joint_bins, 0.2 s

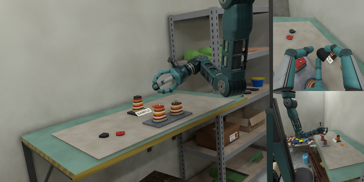R joints 27 3 110 84 -111 42, 478 51 176, 71 58 -40, 59 -80 -13, 38, tips 0 -25 152, 25 14 152, -25 14 152. Torso joints 793. Base. Camera -428 905 409, 77 -61 -20, -64 -76 -11

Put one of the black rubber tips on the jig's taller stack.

117 136 130 133 130 206 40 128 128 128 128 128 128 128 128 128 128 128 128 128
